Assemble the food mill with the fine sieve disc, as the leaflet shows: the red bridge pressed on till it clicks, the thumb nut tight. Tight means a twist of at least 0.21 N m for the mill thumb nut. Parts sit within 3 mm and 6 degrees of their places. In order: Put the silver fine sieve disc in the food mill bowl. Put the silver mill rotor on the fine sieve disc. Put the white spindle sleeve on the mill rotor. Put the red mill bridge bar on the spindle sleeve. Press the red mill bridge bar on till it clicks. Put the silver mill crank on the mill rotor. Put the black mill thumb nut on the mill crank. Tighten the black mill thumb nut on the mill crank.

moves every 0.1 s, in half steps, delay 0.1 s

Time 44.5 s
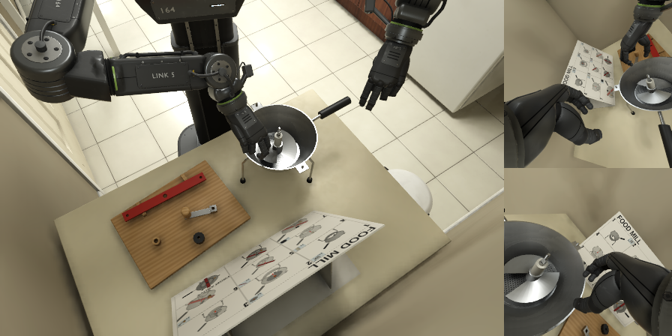C562 R498668359499600497568498427039t512513605i520565606m505565605r492534556l482533550e412606362 L561637374500600500541500591036t512485605i520436605m505436606r492466556l482467550e591604465

R382548432500512500500e394518514
R377550443500512500500e395516520
R374552452500512500500e393514526
R370554466502512499500e397518533
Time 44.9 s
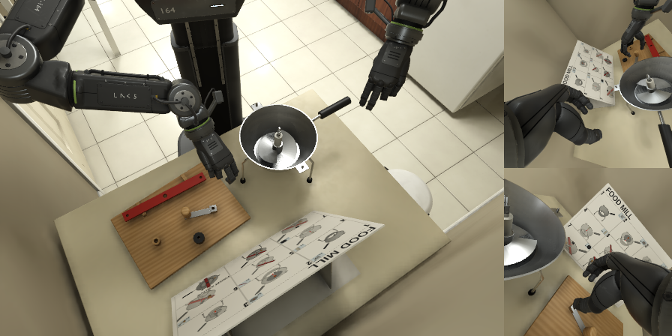C562 R478677347500600498563499422039t512513605i520565606m505565605r492534556l482533550e391610365 L561637374500600500541500591036t512485605i520436605m505436606r492466556l482467550e591605465

R369556478502512499500e397518540
R366556487502512501500
R366556498502512501500
R374556504502512501500
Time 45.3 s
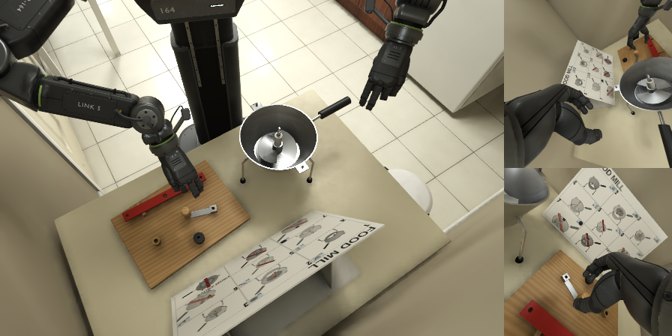C562 R460685344500600499558499419039t512513605i520565606m505565605r492534556l482533550e378612370 L561637374500600500541500591036t512485605i520436605m505436606r492466556l482467550e591605465

R385550509502510501500
R412540511502508501500
R446524508
R474510505
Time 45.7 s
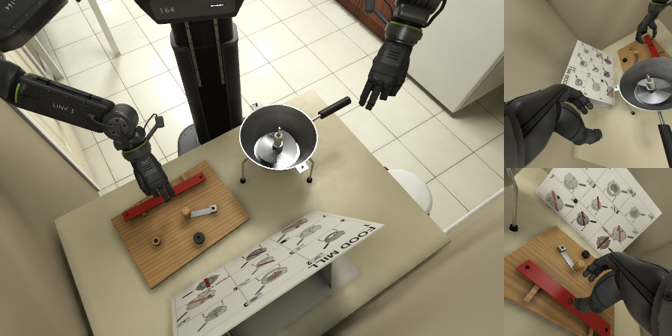C562 R443693345500600500554500416039t512513605i520565606m505565605r492534556l482533550e364615379 L561637374500600500541500591036t512485605i520436605m505436606r492466556l482467550e591605465

hold
hold
hold
R499516502
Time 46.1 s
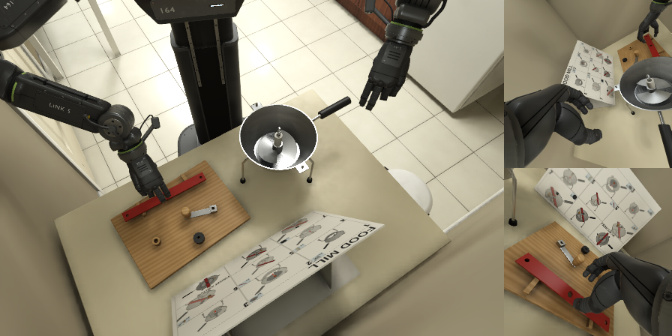C562 R441693345500600500553500415039t512513605i520565606m505565605r492534556l482533550e362616381 L561637374500600500541500591036t512485605i520436605m505436606r492466556l482467550e591605465

R499532502e510514494
R499554502498502499500e514530496
R498562501e516534496
R497560503
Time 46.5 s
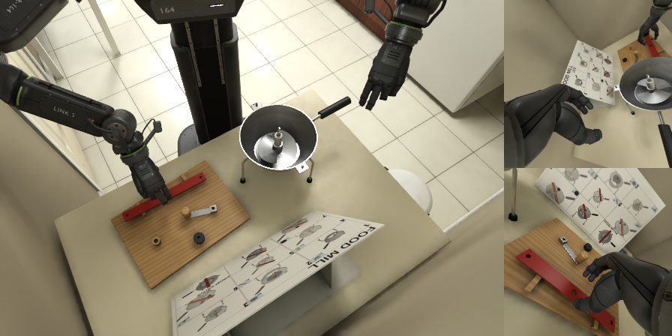C562 R441700345500600500552500415039t512513605i520565606m505565605r492534556l482533550e364619380 L561637374500600500541500591036t512485605i520436605m505436606r492466556l482467550e591605465

R499546504
hold
R499512502
hold
